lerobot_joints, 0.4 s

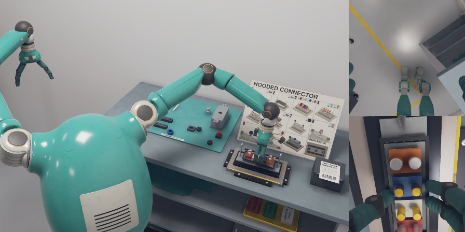R joints 152 100 74 82 64 71 -100, -141 -693 65, 0 1 -100, -62 78 0, 39, tips 0 -25 145, 12 30 146, -12 31 146. L joints 129 45 -75 64 -72 108 -40, 552 98 274, 0 0 -100, 0 -100 0, 126, tips 0 75 145, 12 -74 147, -12 -74 147. Torso joints 435. Base. Camera -999 208 1031, 73 -40 -55, -46 -89 4
{"right_j1.pos": 151.7, "right_j2.pos": 99.6, "right_j3.pos": 74.1, "right_j4.pos": 82.4, "right_j5.pos": 64.1, "right_j6.pos": 71.2, "right_j7.pos": -100.0, "right_grip.pos": 31, "right_thumb_x.pos": 0.0, "right_thumb_y.pos": -25.1, "right_thumb_z.pos": 145.2, "right_index_x.pos": 11.5, "right_index_y.pos": 30.4, "right_index_z.pos": 146.5, "right_middle_x.pos": -11.5, "right_middle_y.pos": 30.6, "right_middle_z.pos": 146.4, "left_j1.pos": 128.9, "left_j2.pos": 45.2, "left_j3.pos": -74.8, "left_j4.pos": 63.8, "left_j5.pos": -71.5, "left_j6.pos": 107.8, "left_j7.pos": -39.6, "left_grip.pos": 100, "left_thumb_x.pos": 0.0, "left_thumb_y.pos": 75.1, "left_thumb_z.pos": 145.4, "left_index_x.pos": 11.5, "left_index_y.pos": -74.1, "left_index_z.pos": 146.5, "left_middle_x.pos": -11.5, "left_middle_y.pos": -74.1, "left_middle_z.pos": 146.5, "t1.pos": 435.3, "forward.pos": 0.0, "left.pos": 0.0, "turn_left.pos": 0.0}

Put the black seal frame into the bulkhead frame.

{"right_j1.pos": 151.8, "right_j2.pos": 99.6, "right_j3.pos": 74.4, "right_j4.pos": 82.5, "right_j5.pos": 64.1, "right_j6.pos": 70.8, "right_j7.pos": -100.1, "right_grip.pos": 17, "right_thumb_x.pos": 0.0, "right_thumb_y.pos": -21.6, "right_thumb_z.pos": 143.4, "right_index_x.pos": 11.5, "right_index_y.pos": 26.5, "right_index_z.pos": 145.6, "right_middle_x.pos": -11.5, "right_middle_y.pos": 27.5, "right_middle_z.pos": 145.7, "left_j1.pos": 128.9, "left_j2.pos": 45.2, "left_j3.pos": -74.8, "left_j4.pos": 63.8, "left_j5.pos": -71.5, "left_j6.pos": 107.8, "left_j7.pos": -39.6, "left_grip.pos": 100, "left_thumb_x.pos": 0.0, "left_thumb_y.pos": 75.1, "left_thumb_z.pos": 145.4, "left_index_x.pos": 11.5, "left_index_y.pos": -74.1, "left_index_z.pos": 146.5, "left_middle_x.pos": -11.5, "left_middle_y.pos": -74.1, "left_middle_z.pos": 146.5, "t1.pos": 435.3, "forward.pos": 0.0, "left.pos": 0.0, "turn_left.pos": 0.0}
